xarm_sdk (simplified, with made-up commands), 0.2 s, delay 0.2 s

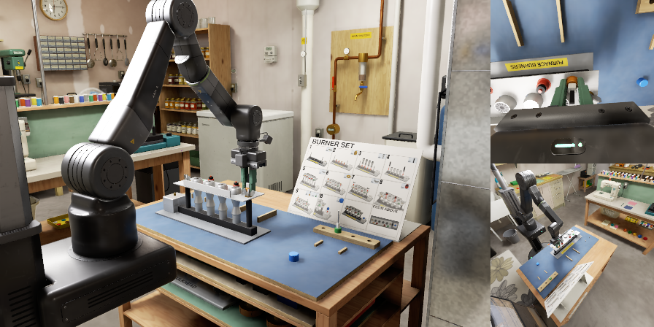R 558 6 156, 0 0 -100, 2 -100 0, 19. Base. Camera -365 -853 524, 71 67 -22, 68 -73 -2
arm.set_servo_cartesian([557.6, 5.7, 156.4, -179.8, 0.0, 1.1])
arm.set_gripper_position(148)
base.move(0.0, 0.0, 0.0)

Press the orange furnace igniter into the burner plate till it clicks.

arm.set_servo_cartesian([557.0, 6.0, 151.1, -179.9, 0.0, 0.9])
arm.set_gripper_position(73)
base.move(0.1, 0.0, 0.0)
